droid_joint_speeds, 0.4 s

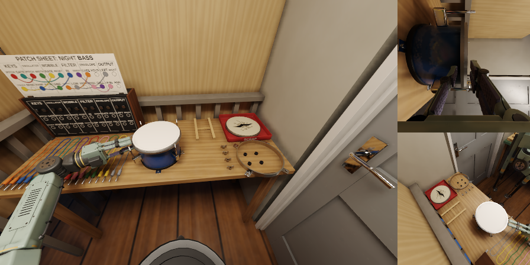R joints -83 73 81 81 20 80 -6, 721 159 129, 25 -97 -1, 0 -1 100, 28. Torso joints 612. Head -16 39. Camera 239 -24 533, 75 -21 -63, -28 -96 0

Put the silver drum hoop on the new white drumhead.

[-0.02, 0.14, -0.08, -0.21, -0.03, 0.25, -0.05, 0.77, 0.000, 0.00, 0.00]
